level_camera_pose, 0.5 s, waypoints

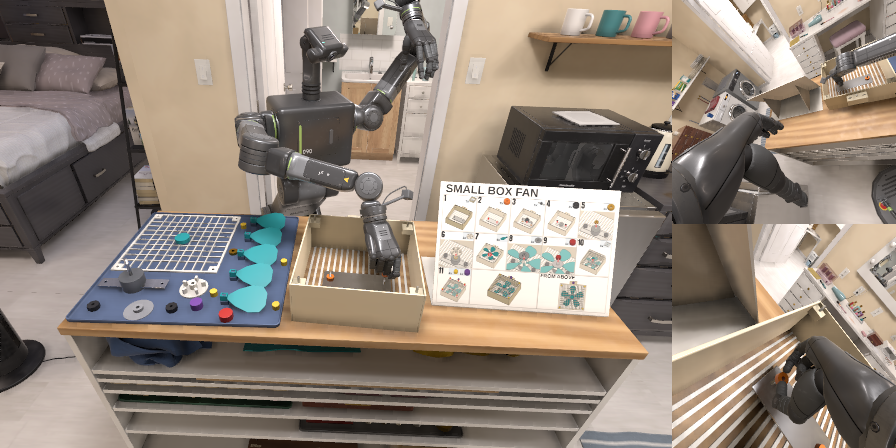R 142 597 692, 0 100 0, 33 0 -94, 6, tips 18 31 107, 18 60 108, 6 45 63, -10 43 56, -22 41 51. L 238 198 1166, 0 100 0, -40 0 92, 96, tips 15 12 123, 21 -106 124, 4 -106 125, -13 -107 122, -28 -104 102. Base. Camera 640, 2 55 84, 100 -3 0
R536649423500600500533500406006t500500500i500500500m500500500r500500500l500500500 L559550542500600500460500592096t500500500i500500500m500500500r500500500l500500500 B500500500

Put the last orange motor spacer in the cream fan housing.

R536652423500600500533500406000t500505497i501493496m500499501l501499501 L560549541500600500460500592096
